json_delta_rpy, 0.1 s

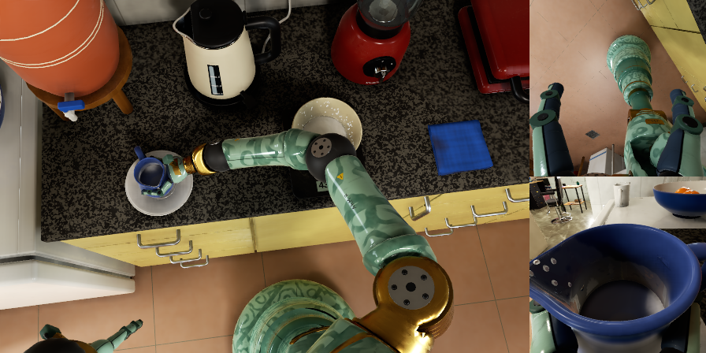R 542 -81 72, 59 79 -18, 80 -60 0, 40, tips 0 -26 95, 0 25 95. L 306 135 344, 0 0 -100, 0 -100 0, 83, tips 0 50 96, 0 -49 97. Camera 189 -36 975, 17 -22 -96, -79 -61 0

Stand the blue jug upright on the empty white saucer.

{"right": {"grip": 0.34, "thumb": {"thumb_x": 0.0, "thumb_y": -11.2, "thumb_z": 2.5}, "index": {"index_x": 0.0, "index_y": 16.6, "index_z": 6.5}}}
